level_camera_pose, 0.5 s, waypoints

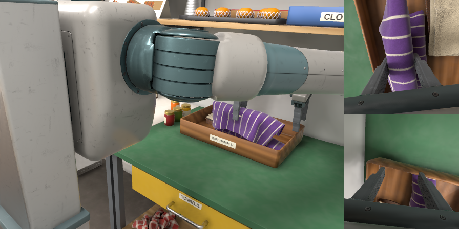R 526 403 987, 18 96 22, -60 28 -75, 76. L 294 397 1043, 0 100 0, 63 0 78, 53. Base. Camera 529, 1 36 93, 100 -3 0
R632601497518596522440528425076 L573599511500600500563500578053 B500500500

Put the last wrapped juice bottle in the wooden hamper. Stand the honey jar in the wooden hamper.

R635601496519595525440531426076 L579603507500600500563500578045
